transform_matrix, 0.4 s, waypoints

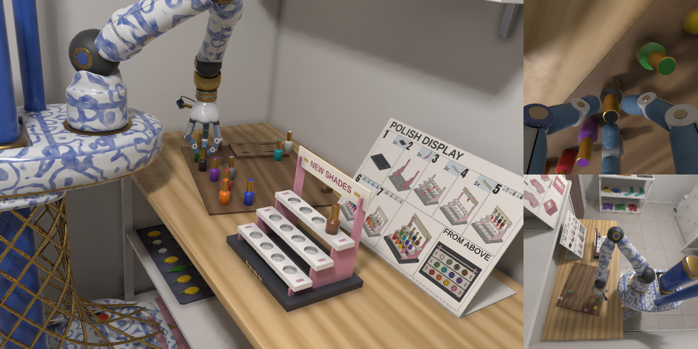R 366 47 79, 0 0 -100, 100 -1 0, 25, tips 0 -21 146, 18 10 146, -18 10 147. Base. Camera -201 -1143 626, 50 76 -42, 86 -51 10
matrix: 0.008 1.000 -0.003 0.366 1.000 -0.008 0.004 0.047 0.004 -0.003 -1.000 0.079; gripper: 0.025; thumb: 0.000 -0.021 0.146; index: 0.018 0.010 0.146; middle: -0.018 0.010 0.147
base: 0.000 0.000 0.000

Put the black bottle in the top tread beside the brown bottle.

matrix: 0.008 1.000 -0.002 0.367 1.000 -0.008 0.004 0.047 0.004 -0.002 -1.000 0.074; gripper: 0.019; thumb: 0.000 -0.017 0.146; index: 0.014 0.008 0.146; middle: -0.014 0.007 0.147
